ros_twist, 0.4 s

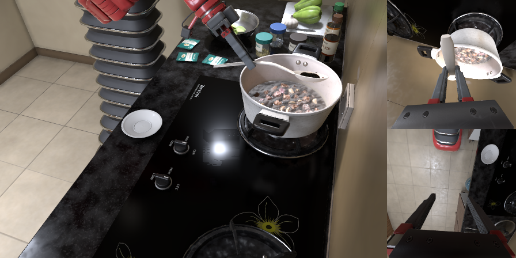R 601 116 380, 0 0 -100, 0 100 0, 80. L 341 648 220, 17 70 -70, -93 -12 -35, 18. Camera 1010 768 665, -66 -27 -70, -34 94 -4

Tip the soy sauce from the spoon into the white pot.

right_twist: {linear: {x: 0.000, y: 0.000, z: 0.000}, angular: {x: 0.00, y: 0.00, z: 0.00}}
right_gripper: {position: 0.080}
left_twist: {linear: {x: -0.029, y: -0.001, z: 0.002}, angular: {x: -0.02, y: -0.72, z: -0.07}}
left_gripper: {position: 0.000}
